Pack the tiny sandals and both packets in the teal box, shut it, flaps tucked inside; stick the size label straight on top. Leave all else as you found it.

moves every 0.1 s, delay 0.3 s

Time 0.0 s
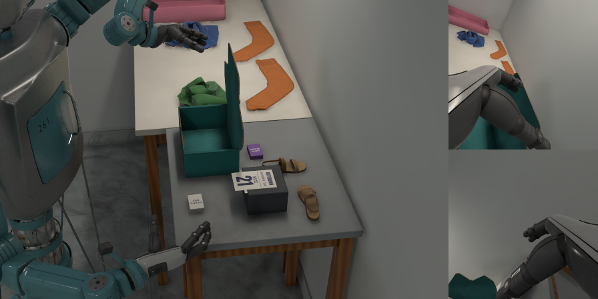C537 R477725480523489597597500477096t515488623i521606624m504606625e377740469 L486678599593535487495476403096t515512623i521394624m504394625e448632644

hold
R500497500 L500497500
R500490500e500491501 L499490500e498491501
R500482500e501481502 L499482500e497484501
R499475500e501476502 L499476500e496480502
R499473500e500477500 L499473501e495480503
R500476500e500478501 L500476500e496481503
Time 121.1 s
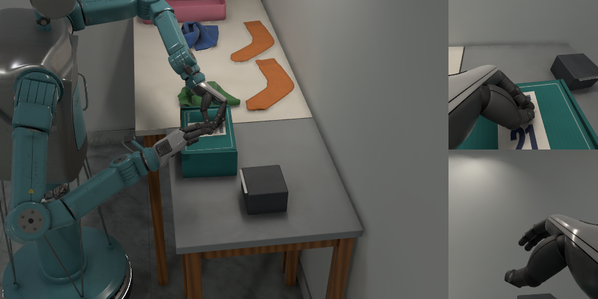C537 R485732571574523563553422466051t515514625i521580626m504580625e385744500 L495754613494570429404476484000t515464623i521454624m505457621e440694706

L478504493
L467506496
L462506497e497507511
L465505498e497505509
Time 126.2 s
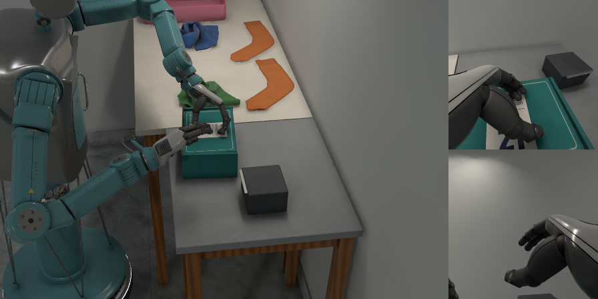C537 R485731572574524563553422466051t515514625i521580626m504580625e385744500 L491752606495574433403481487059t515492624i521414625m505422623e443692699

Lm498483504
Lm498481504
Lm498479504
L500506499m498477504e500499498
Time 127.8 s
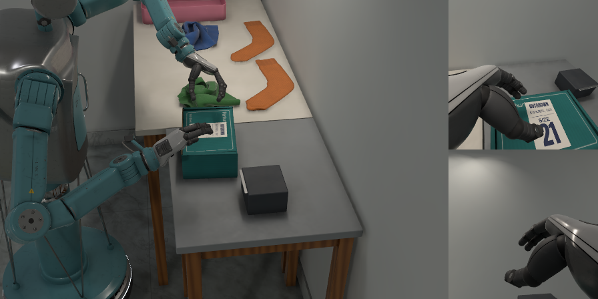C537 R485731572574524563553422466051t515514625i521580626m504580625e385744500 L488736631503570429401491487063t515492624i521414625m504414626e430685722

L495494527498500497500
L496496519499500498500
L499498510
L500500504
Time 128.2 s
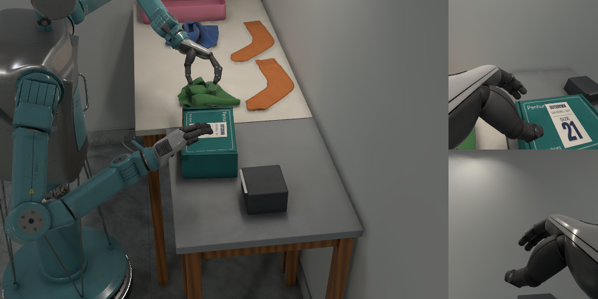C537 R485731572574524563553422466051t515514625i521580626m504580625e385744500 L484733649509567427401499487063t515492624i521414625m504414626e414686739

hold
hold
hold
hold
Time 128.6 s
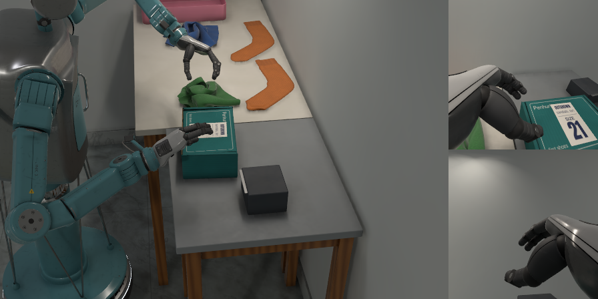C537 R485731572574524563553422466051t515514625i521580626m504580625e385744500 L484732652510567426401500487063t515492624i521414625m504414626e412686741

hold
hold
hold
hold
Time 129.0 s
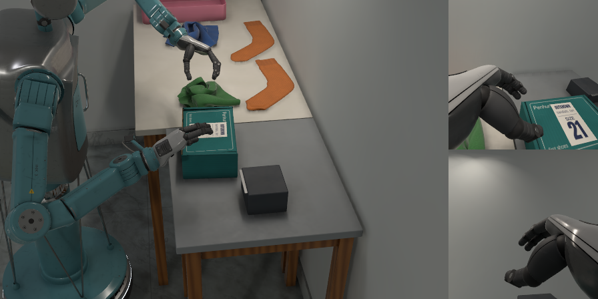C537 R485731572574524563553422466051t515514625i521580626m504580625e385744500 L484732652510567426401500487063t515492624i521414625m504414626e412686741

hold
hold
hold
hold
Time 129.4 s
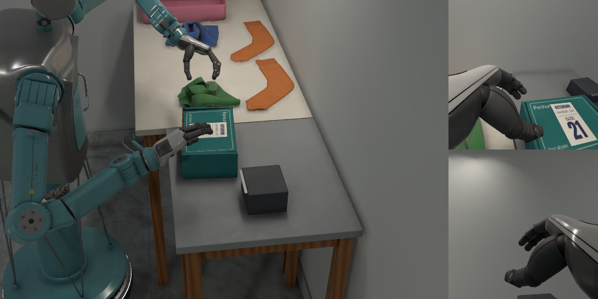C537 R485731572574524563553422466051t515514625i521580626m504580625e385744500 L484732652510567426401500487063t515492624i521414625m504414626e412686741

done
